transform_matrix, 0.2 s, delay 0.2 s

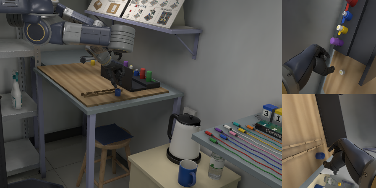R 473 -91 913, 27 -32 -91, 77 64 0, 26, tips 15 19 124, 15 75 125, 6 43 74, -10 40 66, -21 39 60. L 647 300 943, 17 38 -91, -92 40 0, 20, tips 15 -22 124, 15 -72 126, 6 -43 74, -10 -40 66, -22 -40 59. Base. Camera -171 -1325 1368, 51 79 -34, 86 -51 8
right matrix: -0.575 0.772 0.270 0.473 0.702 0.635 -0.322 -0.091 -0.420 0.005 -0.907 0.913; gripper: 0.026; thumb: 0.015 0.019 0.124; index: 0.015 0.075 0.125; middle: 0.006 0.043 0.074; ring: -0.010 0.040 0.066; little: -0.021 0.039 0.060
left matrix: -0.363 -0.916 0.172 0.647 -0.832 0.401 0.382 0.300 -0.419 -0.005 -0.908 0.943; gripper: 0.020; thumb: 0.015 -0.022 0.124; index: 0.015 -0.072 0.126; middle: 0.006 -0.043 0.074; ring: -0.010 -0.040 0.066; little: -0.022 -0.040 0.059
base: 0.000 0.000 0.000

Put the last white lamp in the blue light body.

right matrix: -0.575 0.772 0.270 0.473 0.702 0.635 -0.322 -0.091 -0.421 0.005 -0.907 0.913; gripper: 0.025; little: -0.021 0.039 0.059
left matrix: -0.324 -0.934 0.152 0.631 -0.844 0.358 0.399 0.346 -0.427 0.001 -0.904 0.916; gripper: 0.021; index: 0.015 -0.071 0.126; little: -0.021 -0.039 0.059
